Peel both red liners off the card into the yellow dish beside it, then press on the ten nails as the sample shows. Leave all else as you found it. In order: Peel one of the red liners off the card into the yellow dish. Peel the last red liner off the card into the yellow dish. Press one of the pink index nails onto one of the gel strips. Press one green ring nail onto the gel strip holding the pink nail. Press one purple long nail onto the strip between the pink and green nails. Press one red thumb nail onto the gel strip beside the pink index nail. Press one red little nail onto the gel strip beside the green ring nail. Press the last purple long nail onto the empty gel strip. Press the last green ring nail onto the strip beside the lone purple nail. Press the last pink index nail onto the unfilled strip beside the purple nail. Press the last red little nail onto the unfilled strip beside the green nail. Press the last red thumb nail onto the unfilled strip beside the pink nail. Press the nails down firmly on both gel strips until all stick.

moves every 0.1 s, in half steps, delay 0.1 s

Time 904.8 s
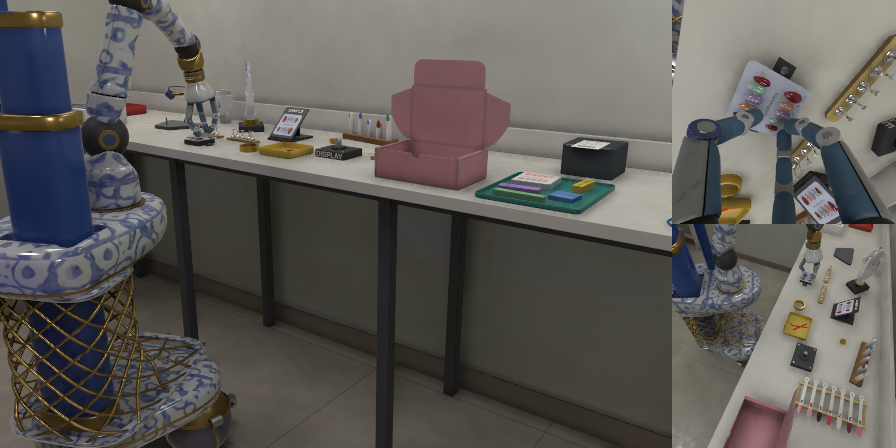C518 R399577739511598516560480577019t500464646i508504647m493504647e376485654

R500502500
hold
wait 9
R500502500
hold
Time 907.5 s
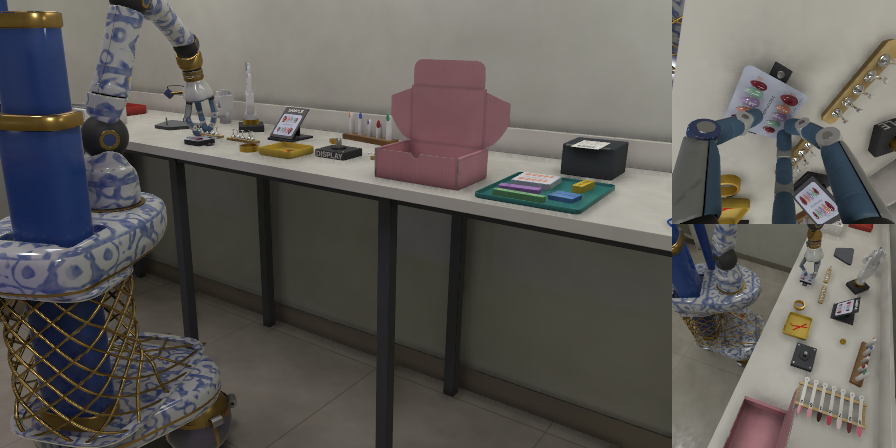C518 R396576741512598516560480577019t500464646i508504647m493504647e376485655

R470504523
R485508512
R495506504
hold
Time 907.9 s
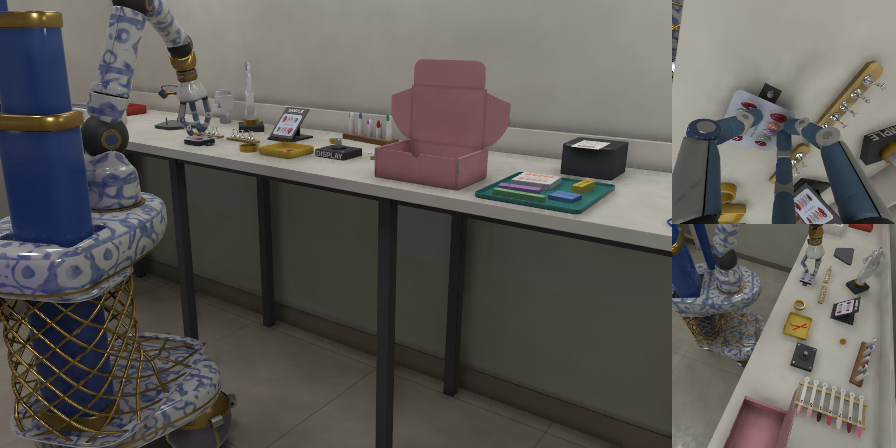C518 R392577744512598516560480577019t500464646i508504647m493504647e377486658

hold
R500500500
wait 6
R500502500
hold
hold
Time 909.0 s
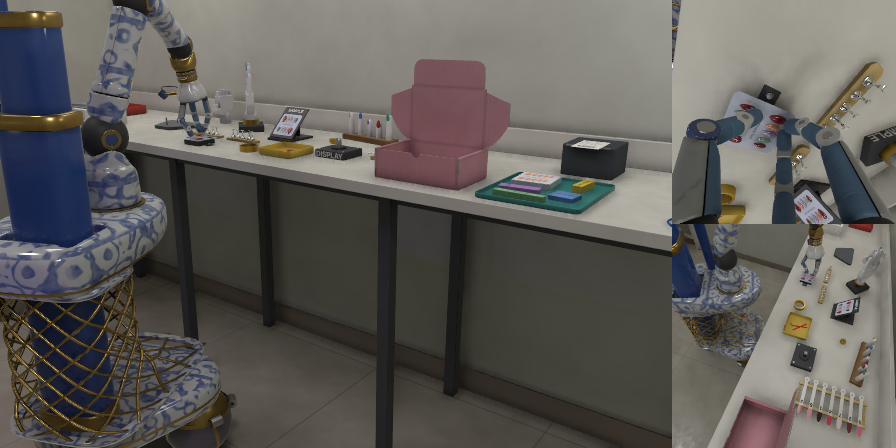C518 R392578744511598516560480577019t500464646i508504647m493504647e377486658

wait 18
R500502500
hold
hold
hold
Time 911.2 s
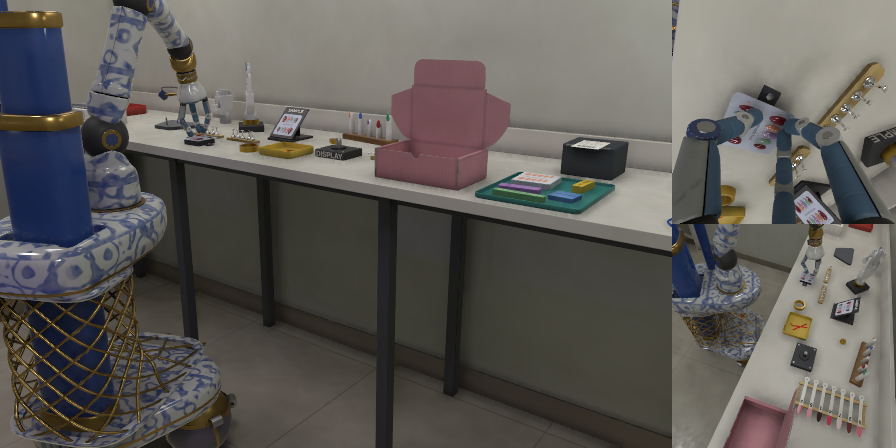C518 R392578744511598516560480577019t500464646i508504647m493504647e377486658

Rt500501501
hold
hold
hold
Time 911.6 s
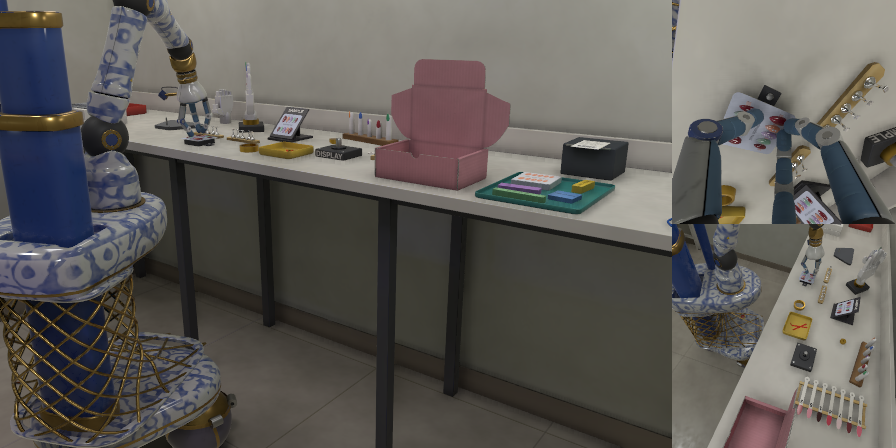C518 R392578744511598516560480577018t500466647i508504647m493504647e377486658

Rt500499499
Rt500498498
R500496500
R500494500t500499500
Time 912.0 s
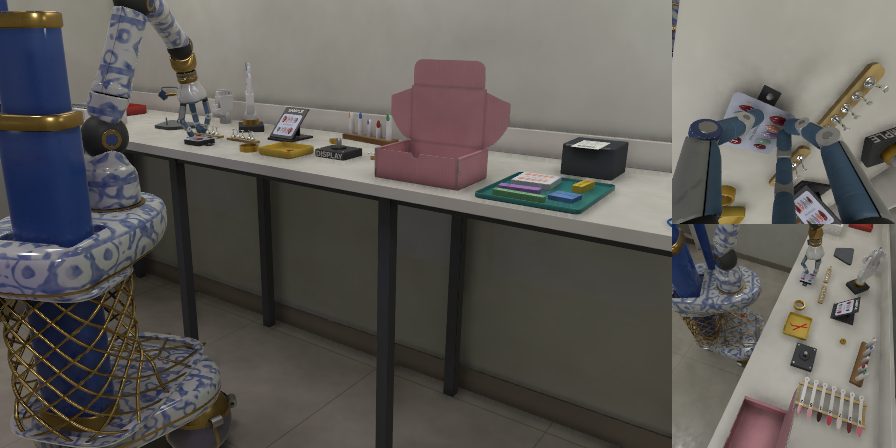C518 R392578744511598516560480577019t500465646i508504647m493504647e377486658

R500490500
R500484500t500500501
R500478500
R500474500
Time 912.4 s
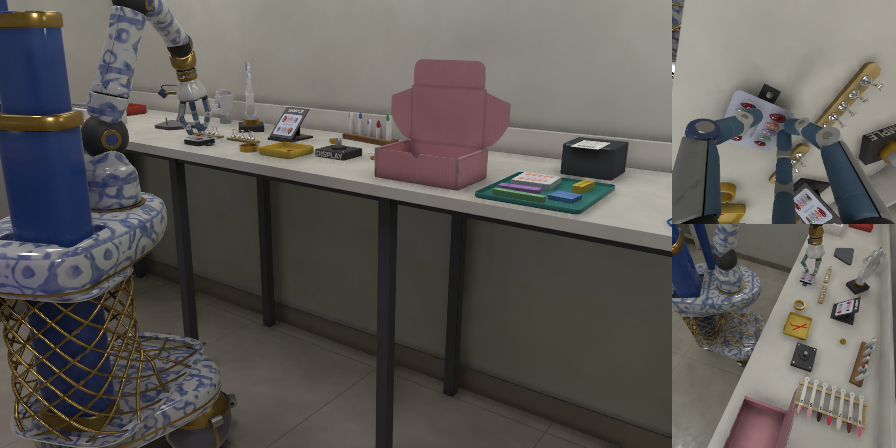C518 R392575744511598516560480577019t500464646i508504647m493504647e376485657

R500482500
hold
hold
hold
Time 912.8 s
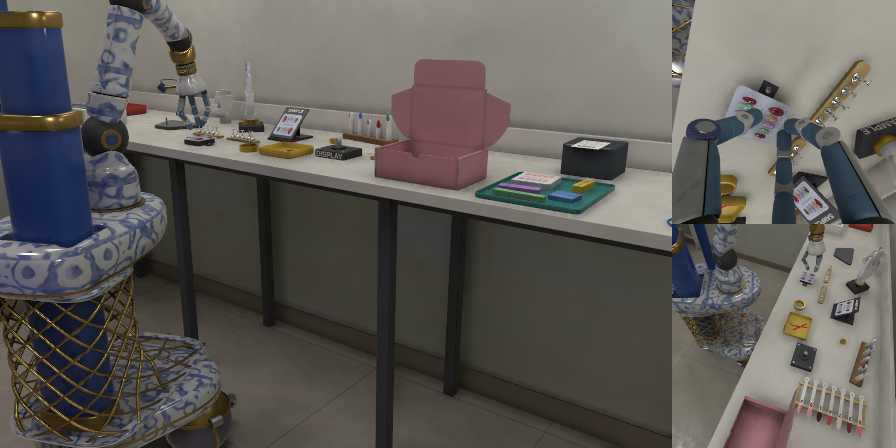C518 R392572744511598516560480577019t500464646i508504647m493504647e376485657

R500486500t500508500i517510499m483510499
R501472498t500503500i521512499m478512499
R507458490t500496500i524514500m476514500
R520452479501500498500t500488500i519511500m481511500
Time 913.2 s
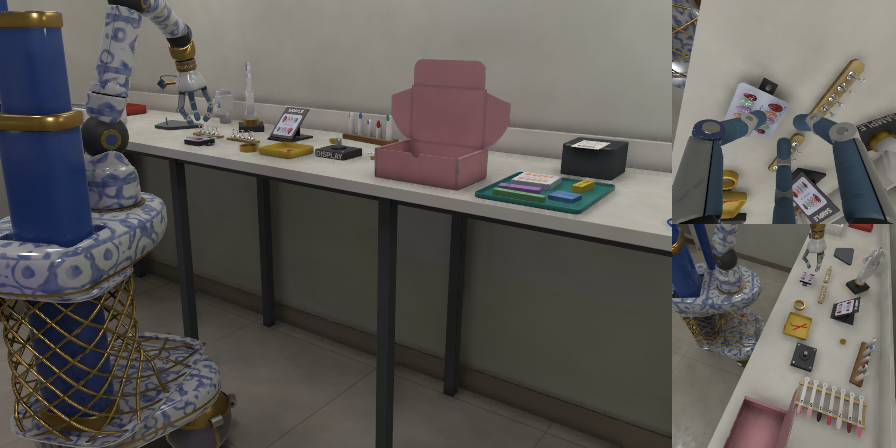C518 R392567743511598516560480577045t500467646i525514646m475514646e374484655

R535456464507502495500m488507500
R545468447512502490500
R556476435513500489500
R562480428513500489500
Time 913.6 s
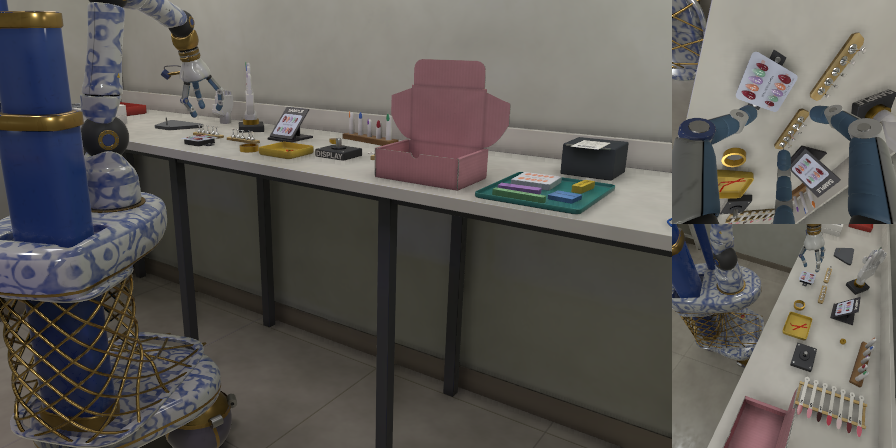C518 R402560733517596523559471575069t500457646i537521646m463521647e362481645

R565482426513500489500
R565482428514500487500e430502470
R563482431511500488500
R557484437510500489500
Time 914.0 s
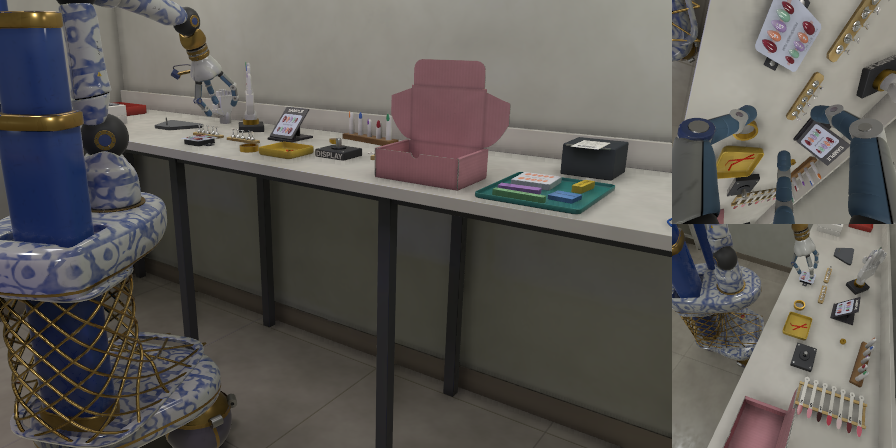C518 R416556719525591533556458572070t500457646i537521646m463521647e348481638

R543488452508500493500
R527492469505502494500
R512498486
hold
